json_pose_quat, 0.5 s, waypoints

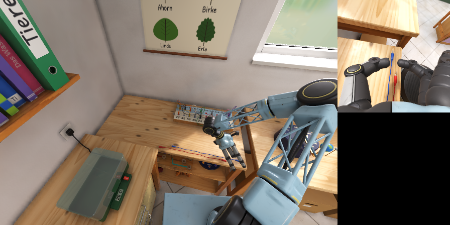R 491 -210 103, -20 -71 -68, -98 14 15, 17, tips 0 -21 158, 30 123 159, 0 19 160, -30 125 157. Base. Camera 21 207 932, 70 4 -72, 5 -100 0
{"arm": {"position": [0.491, -0.210, 0.103], "rotation": [0.345, 0.624, -0.670, 0.206], "gripper": 0.017, "thumb": [0.000, -0.021, 0.158], "index": [0.030, 0.123, 0.159], "middle": [0.000, 0.019, 0.160], "ring": [-0.030, 0.125, 0.157]}, "base": [0.000, 0.000, 0.000]}

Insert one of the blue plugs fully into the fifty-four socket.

{"arm": {"position": [0.490, -0.209, 0.059], "rotation": [0.347, 0.613, -0.685, 0.187], "index": [0.030, 0.125, 0.157], "middle": [0.000, 0.020, 0.160]}}
